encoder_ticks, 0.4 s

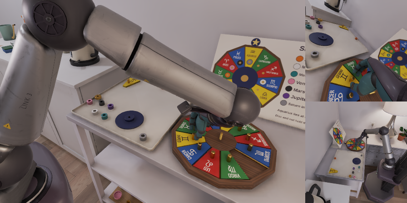R joints 34 37 -7 84 50 73 -105, 522 -196 58, -3 16 -99, 69 72 9, 25, tips 15 28 124, 24 68 125, 7 67 125, -10 41 62, -21 40 56. Torso joints 470. Base. Camera 133 -420 462, 56 62 -55, 73 -69 -3
2432,2467,1965,2999,2618,2877,848,25,15,28,124,24,68,125,7,67,125,-10,41,62,-21,40,56,470,0,0,2048

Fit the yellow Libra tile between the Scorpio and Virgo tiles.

2342,2369,1976,3089,2628,2768,960,26,15,26,124,24,68,125,6,68,125,-10,41,65,-21,40,58,470,0,0,2048
